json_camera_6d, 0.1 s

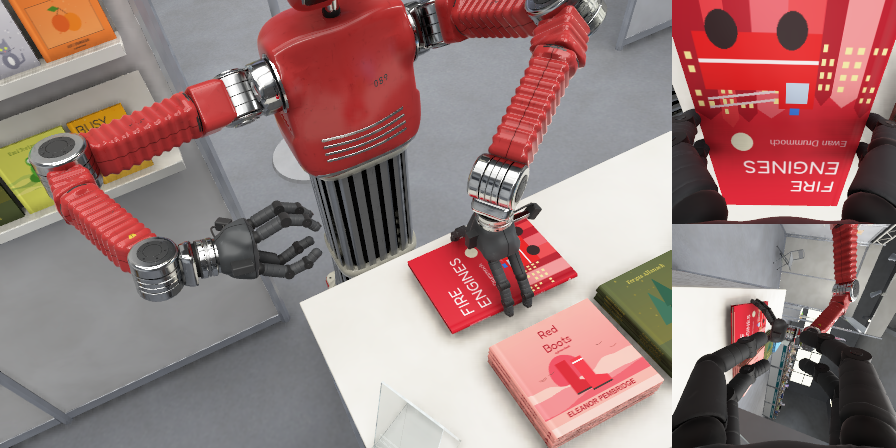R -44 17 825, 93 -21 31, -1 -83 -55, 35, tips 18 -26 147, 18 25 146, -18 25 146, -18 -25 146. L 284 87 952, 16 64 75, 36 67 -65, 126, tips 18 90 135, 18 -92 135, -18 -91 135, -18 91 135. Camera 842, -16 -64 -75
{"right": {"position": [-0.044, 0.017, 0.825], "rotation": [-0.370, -0.511, 0.776, -0.006, -0.834, -0.552], "gripper": 0.035, "thumb": [0.018, -0.026, 0.147], "index": [0.018, 0.025, 0.146], "middle": [-0.018, 0.025, 0.146], "ring": [-0.018, -0.025, 0.146]}, "left": {"position": [0.284, 0.087, 0.952], "rotation": [0.917, -0.378, 0.125, 0.363, 0.665, -0.652], "gripper": 0.126, "thumb": [0.018, 0.090, 0.135], "index": [0.018, -0.092, 0.135], "middle": [-0.018, -0.091, 0.135], "ring": [-0.018, 0.091, 0.135]}}

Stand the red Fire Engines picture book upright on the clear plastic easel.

{"right": {"position": [-0.044, 0.017, 0.825], "rotation": [-0.370, -0.511, 0.776, -0.006, -0.834, -0.552], "gripper": 0.035, "thumb": [0.018, -0.026, 0.147], "index": [0.018, 0.026, 0.146], "middle": [-0.018, 0.026, 0.146], "ring": [-0.018, -0.026, 0.146]}, "left": {"position": [0.259, 0.072, 0.922], "rotation": [0.959, -0.282, 0.032, 0.226, 0.691, -0.687], "gripper": 0.126, "thumb": [0.018, 0.072, 0.144], "index": [0.018, -0.062, 0.147], "middle": [-0.018, -0.063, 0.147], "ring": [-0.018, 0.064, 0.147]}}
